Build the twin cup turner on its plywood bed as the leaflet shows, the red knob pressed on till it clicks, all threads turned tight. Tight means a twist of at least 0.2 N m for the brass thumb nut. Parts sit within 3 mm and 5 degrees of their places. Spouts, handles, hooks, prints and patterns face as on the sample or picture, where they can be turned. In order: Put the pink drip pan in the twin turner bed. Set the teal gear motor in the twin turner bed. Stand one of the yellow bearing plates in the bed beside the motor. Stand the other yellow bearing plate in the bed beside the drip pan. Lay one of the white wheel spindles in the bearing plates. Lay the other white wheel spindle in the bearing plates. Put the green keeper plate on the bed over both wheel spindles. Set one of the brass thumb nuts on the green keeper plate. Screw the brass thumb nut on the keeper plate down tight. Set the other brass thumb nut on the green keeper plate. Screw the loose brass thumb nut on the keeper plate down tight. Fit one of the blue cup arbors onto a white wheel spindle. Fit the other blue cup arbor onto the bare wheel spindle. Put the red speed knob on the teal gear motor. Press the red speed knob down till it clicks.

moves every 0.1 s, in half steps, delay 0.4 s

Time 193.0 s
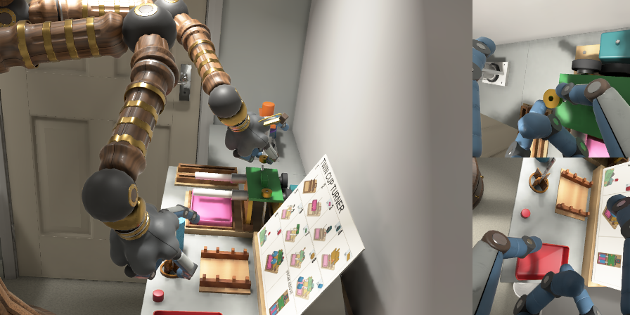C526 R478663462528582550587500451045t500468679i609500679m500532679r526500613e457564522 L533666598544574551572504431024t500523679i610500679m502479683r526500614e456581651

L498508500
L498508500
L496508499
hold
Lt500500499
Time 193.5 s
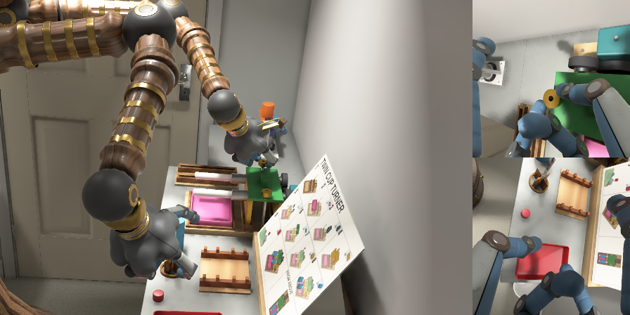C526 R478663462528582550587500451045t500468679i609500679m500532679r526500613e457564522 L532669598545574550572503431024t500523679i610500679m502479683r526500614e456583651

hold
Lt500499498
Lt500498498m501507498
Lt500496498
Lt500495499
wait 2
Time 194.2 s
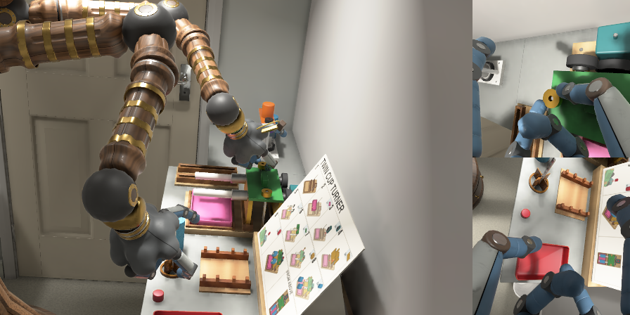C526 R478663462528582550587500451045t500468679i609500679m500532679r526500613e457564522 L532670598545574550572503431024t500524679i610500679m502480683r526500614e456584651

Lt500507500m500497500
Lt500510498m498493501
Lt500510498m498493501
L498500502t500508500m498492501
Lt500502501m499492500
Lm499492500
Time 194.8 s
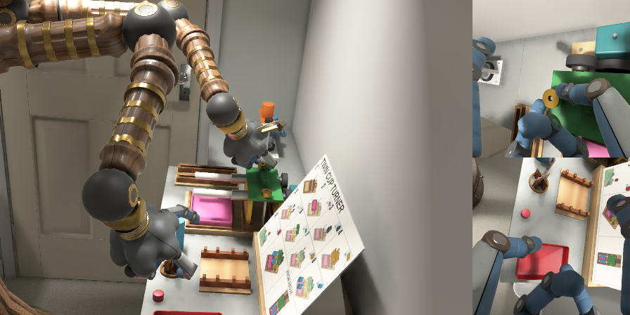C526 R478663462528582550587500451045t500468679i609500679m500532679r526500613e457564522 L532670597545574550572503431028t500525679i610500679m503478684r526500614e456584650

Lt500498501
Lm499497499
Lm499499498
Lm500501498
Lm500502498
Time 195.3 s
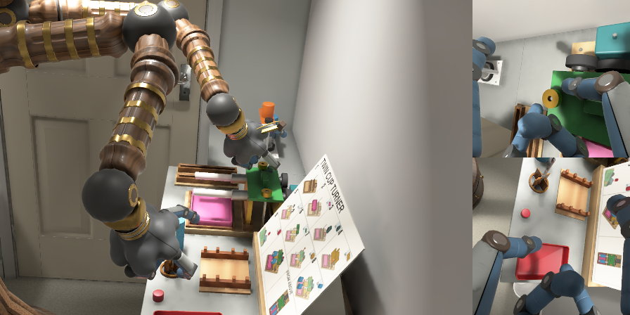C526 R478663462528582550587500451045t500468679i609500679m500532679r526500613e457564522 L532671597545574550572503431046t500534678i610500679m501468685r526500614e456584650

Lm500504497
L496494499
L493478495m500503498
L487460490
L484446487m500501499
L482442485
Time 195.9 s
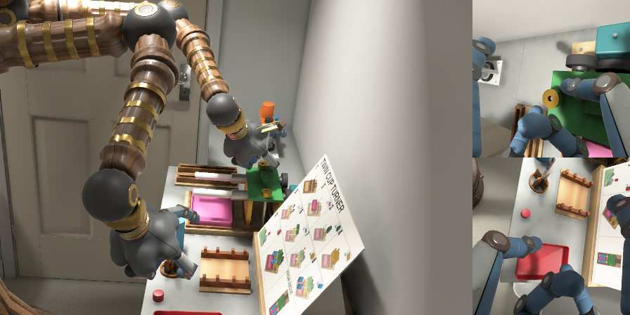C526 R478663462528582550587500451045t500468679i609500679m500532679r526500613e457564522 L532671598545574550572503431044t500532679i610500679m500468681r526500614e456584650

L484448487
L487458490
L493476495
L496490499
L498498502
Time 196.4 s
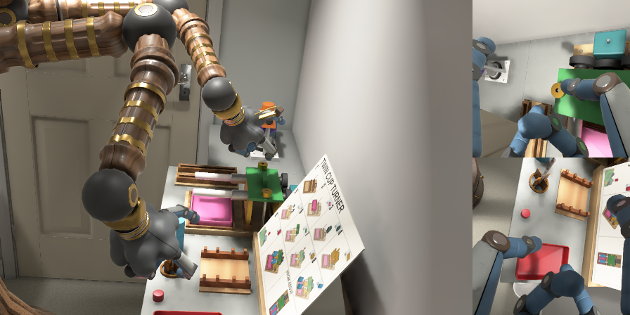C526 R478663462528582550587500451045t500468679i609500679m500532679r526500613e457564522 L529658594545574550572503431042t500532679i610500679m500471679r526500614e456578651

hold
L498500502498500500500t500499500i497500500m500498500r486500531
L499502504493500503500i492500500r442500565
L503504507489500508500i489500500m500498500r444500559
L507506509483500516500i489500500
L508508511479500519500i489500499e494526529
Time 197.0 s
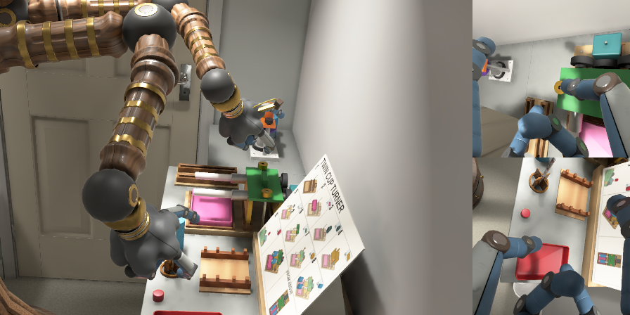C526 R478663462528582550587500451045t500468679i609500679m500532679r526500613e457564522 L528654593545574550572503431042t500532679i610500679m500471679r526500614e455574650

L508510513477500521500i489500500
L508514513475500520500i489500500
L510512514475500520500i488500500
L510512514474500522500i489500500
L510514514472498522500i489500500
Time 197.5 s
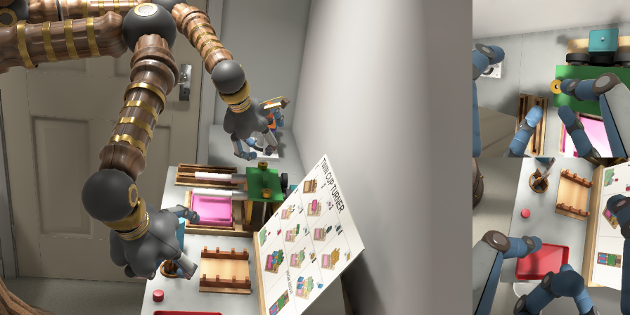C526 R478663462528582550587500451045t500468679i609500679m500532679r526500613e457564522 L529656594537584541572502431043t500531679i595500679m500469679r470500678e454577656

L508514513474498522500i488500500
L508512513477500521500i488500500
L508510511477500517500i488500500
L505510509482500513500i488500500
L503506507488500510500i488500500
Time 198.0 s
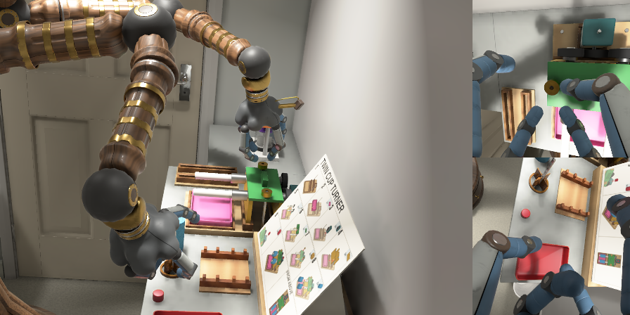C526 R478663462528582550587500451045t500468679i609500679m500532679r526500613e457564522 L532661597517597519572501431043t500532679i577500679m500469679r469500679e452585663

L500502502493500505500i488500500
Li488500500
Li488500500
Li487500500
L498500502i487500500
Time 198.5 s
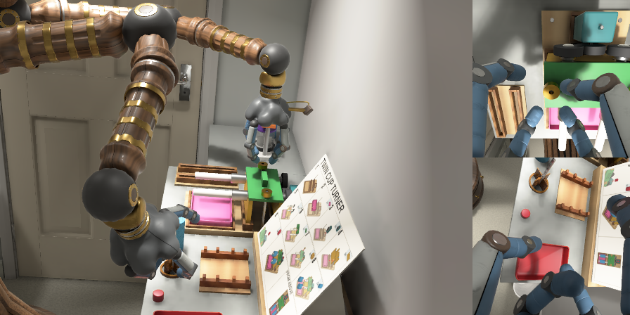C526 R478663462528582550587500451045t500468679i609500679m500532679r526500613e457564522 L533664599501600500572500431043t500532679i559500679m500469679r469500679e451591665

L498512502502500500500i487500500
L498524500t500498499i498500499m500503499r503500499
L498530500t500501500i495500500m500499500r499500500
L497530495t500501500m500499500r499500500
L496516473
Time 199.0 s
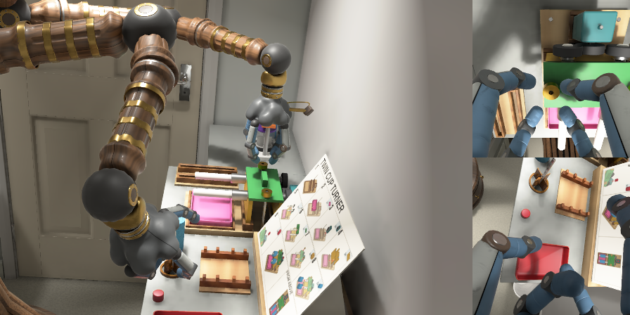C526 R478663462528582550587500451045t500468679i609500679m500532679r526500613e457564522 L533665599500600499572499431043t500532679i539500679m500469679r469500679e451592665

L500502460502500498500
L526496492
L543498537
L510498566m504506498
L460500563m505509497
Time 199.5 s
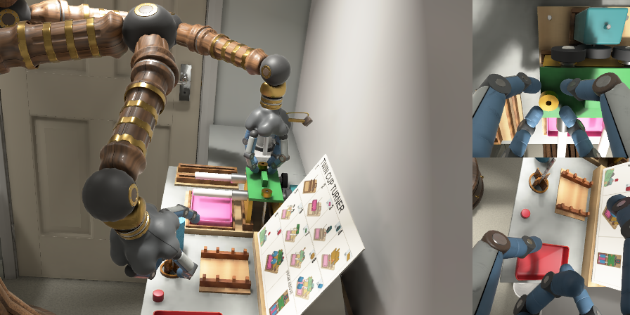C526 R478663462528582550587500451045t500468679i609500679m500532679r526500613e457564522 L534672595500600500572500431044t500532679i533500679m500468679r468500679e453595660

L433500518m501503499
L438500468r507495498
L483500437t500495498r503499499
L535500445t500492498r501500500
L561498485t500498499i498504499
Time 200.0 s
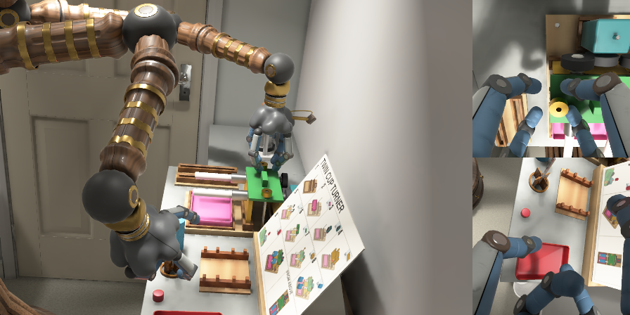C526 R478664462528582550587500451045t500468679i609500679m500532679r526500613e457564522 L535671603500600501572500431044t500532679i532500679m500468679r462506680e451594666

L556500533t500499500i495505498
L510498564t500501500i498502499
L460500561m505508498e473512569
L433500518m502503499e477518555
L438500470m501500500r506495498e494512513
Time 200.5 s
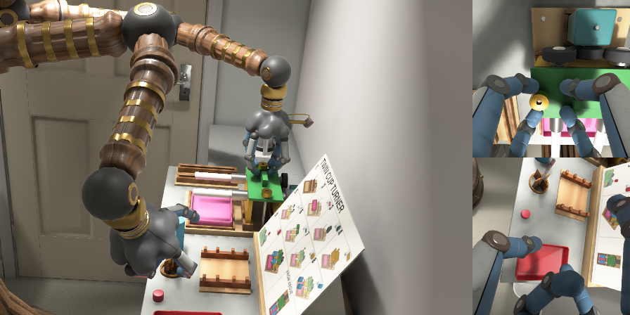C526 R478663462528582550587500451045t500468679i609500679m500532679r526500613e457564523 L535671595500600501572501431046t500531678i534498680m496465679r468500679e453594659

L483500439t500495499r502498499
L535500445t500492498
L561498485t500498499
L556500531i495505499
L510498564t500501500
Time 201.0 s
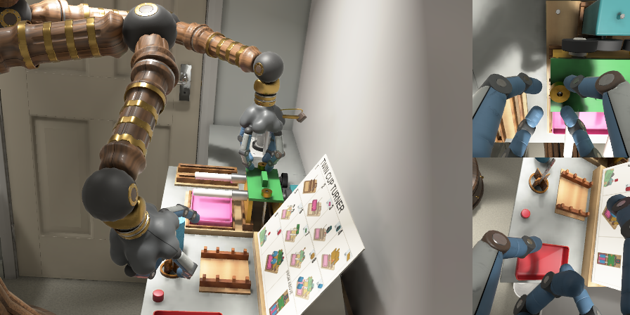C526 R478663463528582550587500451045t500468679i609500679m500532679r526500613e457564522 L529671600501600500572499431049t500538680i532500679m500469678r468501679e449595669

L460500561m505509498
L433500518i500499500m501503500
L438500470i501500500m500501500r506495499
L483500439t500495499r502498500
L535500445t500492498r501500500
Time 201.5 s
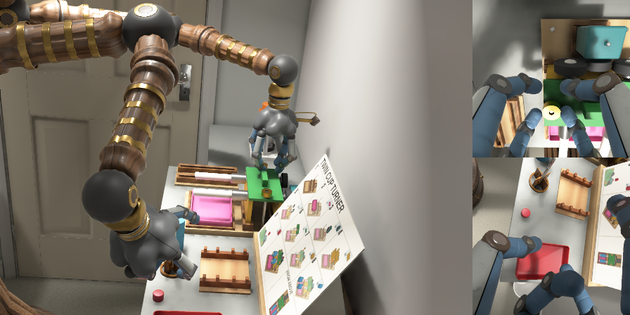C526 R478664462528582550587500451045t500468679i609500679m500532679r526500613e457564522 L538671600500600501572501431046t500531678i532500679m499466679r466504679e452595661

L561498485t500498500
L556500531i495505499
L510498564t500501500i498501499
L460500561m505508498
L433498518m501503499
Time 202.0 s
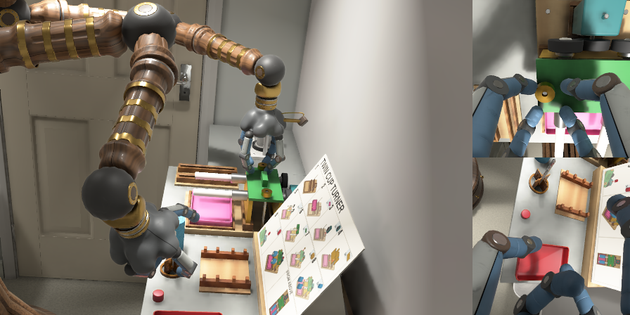C526 R478663463528582550587500451045t500468679i609500679m500532679r526500613e457564522 L532671595501600501572500431043t500532679i536495680m500469679r468500679e452595662

L438498470r506492498
L483500439m500499500r502497499
L535500445t500492497m500499500r500499500
L563498485t500498499
L556500531i495505499
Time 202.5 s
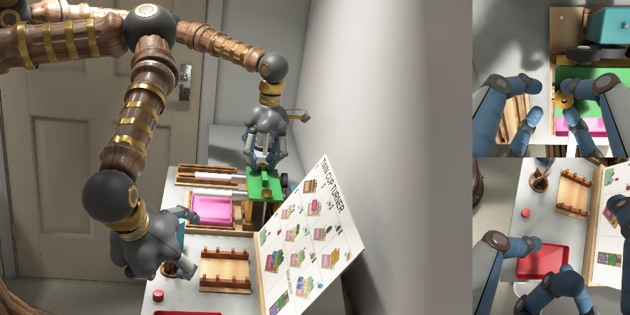C526 R478663462528582550587500451045t500468679i609500679m500532679r526500613e457564522 L530671602501600500572499431051t500539681i532500678m500469679r468501679e449594669

L511498562i498502500m504504499
L458500560m505508498e476514567
L433500518m502503499
L438500470m501501500r505493499
L481500437t500496499r503497499
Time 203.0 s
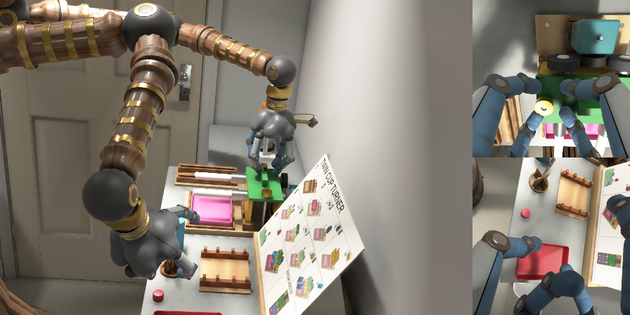C526 R478664462528582550587500451045t500468679i609500679m500532679r526500613e457564522 L538671598499600501572501431050t500531678i532500679m494461680r468499679e453594658

L526500437t500491498r501499500
L559496485t500497500i499502500
L558498529t500499500i497509499
L513500561t500501500i498504499
L464500565i500501500m508508498
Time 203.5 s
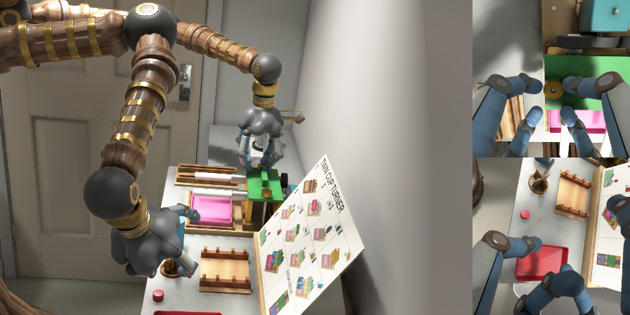C526 R478663463528582550587500451045t500468679i609500679m500532679r526500613e457564523 L530672597501600501573500431044t500533679i534493679m500468679r468501679e452595662

L434498520m504504498
L435500472m501501499r503491499
L479498440r502493499
L526500437t500492498m500499501r501498500
L559496485t500497499r500498500
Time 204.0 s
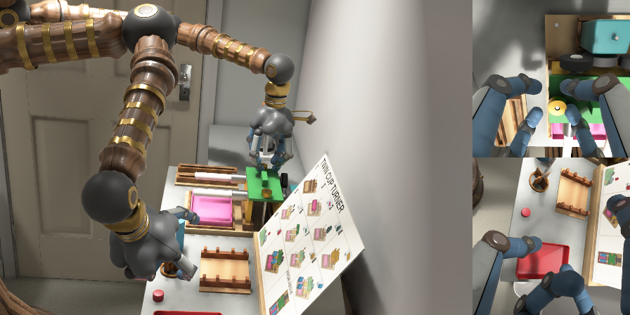C526 R478664461528582550587500451045t500468679i609500679m500532679r526500613e457564522 L535671602500600501572500431044t500531679i531500679m499468679r465513679e451595665

L560498529t500500499i497511499
L513500563t500501500i498504499m503502499
L464500565m513507498
L435500518
L433500472m501501500e491514517
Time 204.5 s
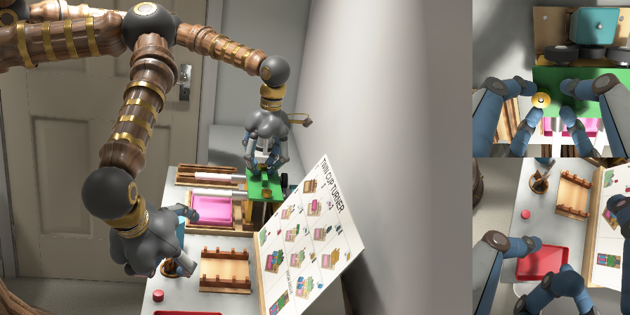C526 R478663463528582550587500451045t500468679i609500679m500532679r526500613e457564523 L535671595500600501572501431045t500531679i534496680m497466680r468500679e453594659

L481498440m499500500r502493500
L523500439t500492497
L531496484t500497499i499502500
L514498524498500500500t500499500i497508500
L506498529498488500500i497509500r500501500
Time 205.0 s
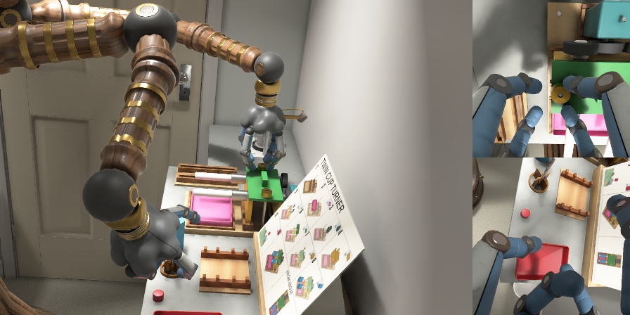C526 R478663463528582550587500451045t500468679i609500679m500532679r526500613e457564522 L530671601502600501573499432051t500539681i532500679m501468679r468501679e449595669

L498498516500474500500i499503500
L495498503500468500500
L496498501500466498500
L496498499500466498500
L498498500500466500500
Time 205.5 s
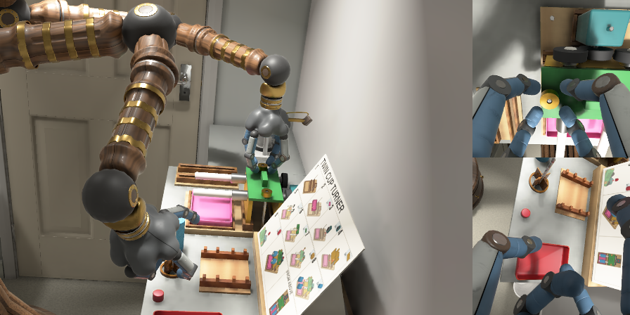C526 R478663462528582550587500451045t500468679i609500679m500532679r526500613e457564522 L534672598500600501575501434043t500531679i532498679m500468679r469500679e452595663

L498500500500466500500
L498500500500470500500
L498498502500482500500
hold
hold
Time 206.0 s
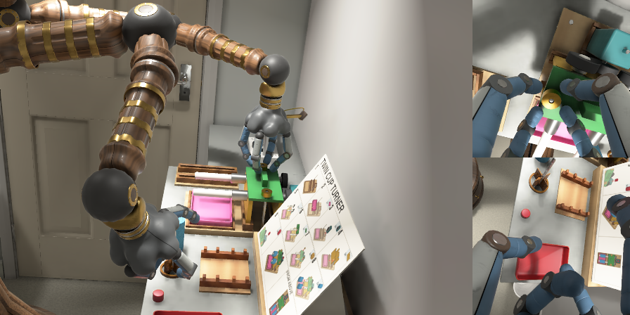C526 R478663462528582550587500451045t500468679i609500679m500532679r526500613e457564522 L533672599500600501592500462043t500531679i531500679m500468679r469500679e451595664

Lr499502500
Lt500497500i497500500m500503500r503502500
Lt500491500i491500500m500508500r508501500
Lt500488500i487500500m500512500r512501500
Lt500489500i488500500m500512500r512501500
Lt500493496i489500494m500511495r511500495
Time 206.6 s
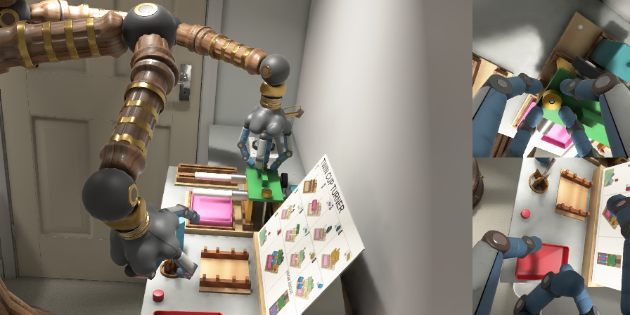C526 R478663462528582550587500451045t500468679i609500679m500532679r526500613e457564522 L533672599500600501597500476043t500531679i531500679m500468679r469499679e451595664

Lt500485490i478500485m500522486r523500485
L496500499t500477484i468500476m500532477r533500476
Lt500476485i467500477m500532477r534500476
Lt500476484i465500475m500534475r535500475
Lt500474482i463500473m500536473r537500472
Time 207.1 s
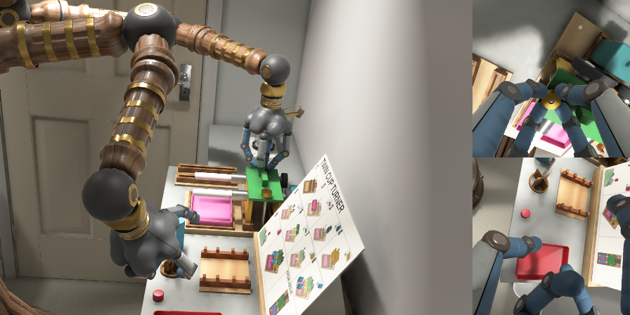C526 R478663462528582550587500451045t500468679i609500679m500532679r526500613e457564522 L534672599500600501597500476022t500521678i520500678m500479678r478500679e451596664

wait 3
L496492499
L496490499
hold
hold
L496490499500512500500
L496490499500524500500
L496490499500526500500
L496490499500528500500i464502473
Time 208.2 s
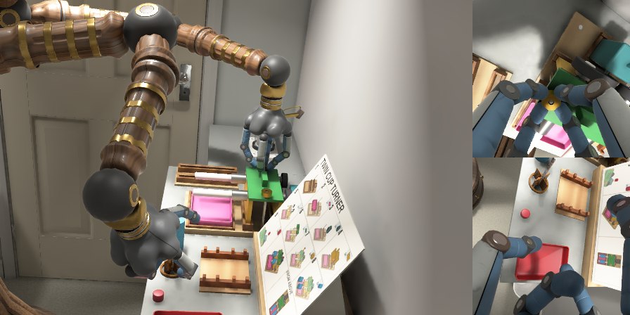C526 R478663462528582550587500451045t500468679i609500679m500532679r526500613e457564522 L534672599500600501597500476021t500520677i520500678m500479678r479500678e451596664

L494490499500528500500
L494490497500528500500t500474483i465505474m505536474r538496472
L494490497500530500500
L494490497500528500500
L494490497500522500500
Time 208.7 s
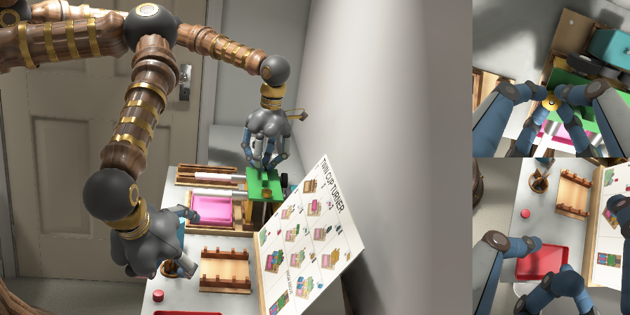C526 R478663462528582550587500451045t500468679i609500679m500532679r526500613e457564522 L534672599500600501590501456021t500520678i519498677m496480677r479503678e451595664

L494490497500516500500i465506475m506536474r538494472
L494490497500512500500
L494490497500510500500
L494490497500512500500i465507474m507536473
L494490497500512500500
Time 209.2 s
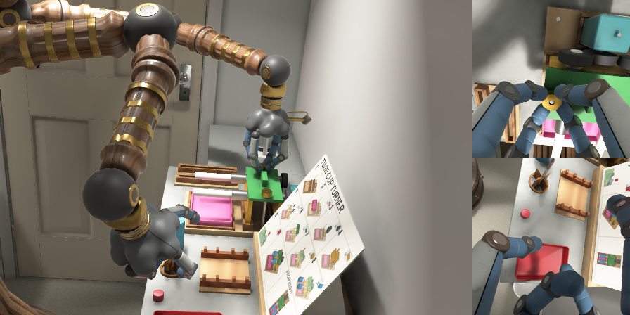C526 R478663462528582550587500451045t500468679i609500679m500532679r526500613e457564522 L534672599500600501578501438021t500520678i519498677m497480677r479503678e451595664

L494490497500512500500t499474482i465508474r539493471
L494490497500512500500
L494490497500512500500
L496496499500498500500
Lt499474482i465509474m508536473r539492471
